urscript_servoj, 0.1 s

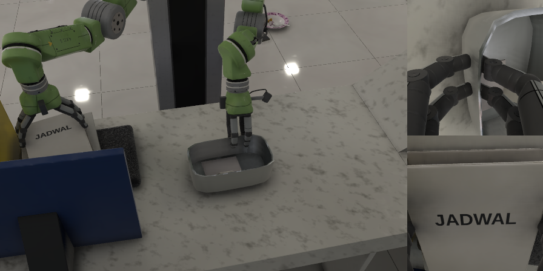R joints 35 -10 76 47 120 148 -19, 434 -449 872, 0 0 -100, -24 97 0, 126, tips 18 -80 143, 18 81 142, -18 81 142, -18 -80 142. L joints -24 -6 30 94 133 115 -21, 527 41 819, 43 -2 -90, 90 -7 43, 0, tips 18 4 145, 18 -11 144, -18 -8 145, -18 5 145. Torso joints 655. Camera 1248 -201 1663, -67 13 -73, 19 98 0
servoj([0.6161, -0.1822, 1.3275, 0.8210, 2.0968, 2.5773, -0.3374]) # right
rq_move(0) # right
set_thumb([0.018, -0.080, 0.143]) # right
set_index([0.018, 0.081, 0.142]) # right
set_middle([-0.018, 0.081, 0.142]) # right
set_ring([-0.018, -0.080, 0.142]) # right
servoj([-0.4158, -0.1056, 0.5313, 1.6319, 2.3203, 2.0114, -0.3663]) # left
rq_move(255) # left
set_thumb([0.018, 0.004, 0.145]) # left
set_index([0.018, -0.011, 0.144]) # left
set_middle([-0.018, -0.008, 0.145]) # left
set_ring([-0.018, 0.005, 0.145]) # left
set_torso([0.655])

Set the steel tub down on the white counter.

servoj([0.6182, -0.1810, 1.3270, 0.8209, 2.0984, 2.5769, -0.3387]) # right
set_thumb([0.018, -0.061, 0.148]) # right
set_index([0.018, 0.053, 0.150]) # right
set_middle([-0.018, 0.057, 0.149]) # right
set_ring([-0.018, -0.058, 0.149]) # right
servoj([-0.4165, -0.1031, 0.5198, 1.6253, 2.3306, 1.9950, -0.3543]) # left
set_thumb([0.019, -0.020, 0.130]) # left
set_index([0.017, 0.025, 0.119]) # left
set_middle([-0.019, 0.031, 0.114]) # left
set_ring([-0.019, -0.032, 0.116]) # left
